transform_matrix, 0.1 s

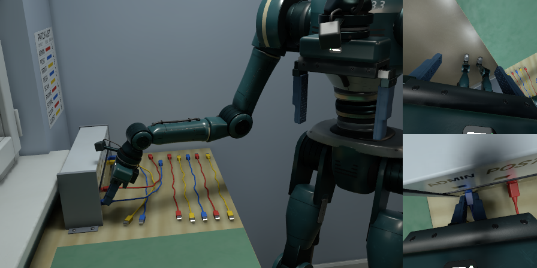R 497 -495 61, 38 -32 -87, -63 -78 1, 14. L 524 180 426, 0 0 -100, 0 -100 0, 110. Base. Camera 1074 430 615, -68 -65 -33, -68 73 -4
right matrix: 0.675 -0.631 0.383 0.497 -0.545 -0.776 -0.318 -0.495 0.498 0.006 -0.867 0.061; gripper: 0.014
left matrix: 1.000 0.001 -0.001 0.524 0.001 -1.000 0.000 0.180 -0.001 0.000 -1.000 0.426; gripper: 0.110
base: 0.000 0.000 0.000

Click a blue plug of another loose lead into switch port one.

right matrix: 0.673 -0.629 0.389 0.496 -0.543 -0.777 -0.318 -0.493 0.503 0.003 -0.864 0.061; gripper: 0.000
left matrix: 1.000 0.001 0.000 0.524 0.001 -1.000 0.000 0.181 0.000 0.000 -1.000 0.426
